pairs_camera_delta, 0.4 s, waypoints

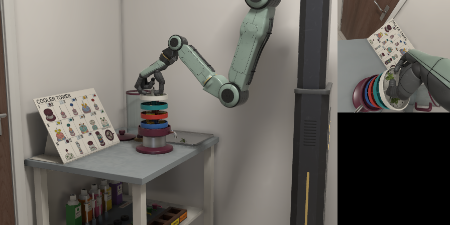R -83 -77 2115, 1 96 29, -99 -3 12, 16, tips 22 32 129, 23 81 131, 8 52 86, -13 49 76. Camera 548, -1 -98 -17

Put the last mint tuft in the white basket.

position x=+20 y=-45 z=+23 rotation rx=+0.1 ry=+0.6 rz=-0.1 thumb thumb_x=+0 thumb_y=+1 thumb_z=+0 index index_x=+0 index_y=+1 index_z=+0 middle middle_x=+0 middle_y=+0 middle_z=+4 ring ring_x=+0 ring_y=+0 ring_z=+3
